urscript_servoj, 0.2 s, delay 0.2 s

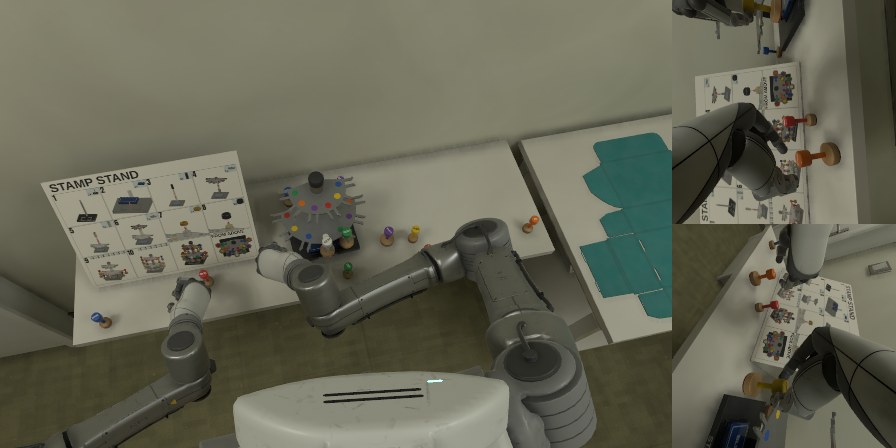R joints 46 27 -87 117 -6 -77 28, 520 40 126, 59 -27 -76, 40 91 -2, 9, tips 16 33 134, 17 68 135, 7 48 68, -11 47 60. L joints 13 57 -66 123 -28 -67 34, 496 293 85, 48 56 -67, -76 65 0, 19, tips 15 -26 134, 16 -75 135, 7 -47 80, -11 -43 72. Torso joints 811. Base. Camera 81 28 1144, 43 -11 -90, -25 -97 0
servoj([0.8097, 0.4708, -1.5217, 2.0423, -0.1091, -1.3387, 0.4923]) # right
rq_move(234) # right
set_thumb([0.016, 0.033, 0.134]) # right
set_index([0.017, 0.068, 0.135]) # right
set_middle([0.007, 0.048, 0.068]) # right
set_ring([-0.011, 0.047, 0.060]) # right
servoj([0.2212, 0.9908, -1.1523, 2.1423, -0.4871, -1.1756, 0.5881]) # left
rq_move(208) # left
set_thumb([0.015, -0.026, 0.134]) # left
set_index([0.016, -0.075, 0.135]) # left
set_middle([0.007, -0.047, 0.080]) # left
set_ring([-0.011, -0.043, 0.072]) # left
set_torso([0.811])
set_base([0.000, 0.000, 0.0000])

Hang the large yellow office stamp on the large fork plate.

servoj([0.8491, 0.4814, -1.4952, 1.9009, -0.0528, -1.1265, 0.4555]) # right
rq_move(255) # right
set_thumb([0.017, 0.046, 0.131]) # right
set_index([0.019, 0.056, 0.132]) # right
servoj([0.2193, 0.9910, -1.1525, 2.1423, -0.4900, -1.1742, 0.5897]) # left
rq_move(207) # left
set_ring([-0.011, -0.043, 0.071]) # left
set_base([0.000, 0.000, -0.0002])
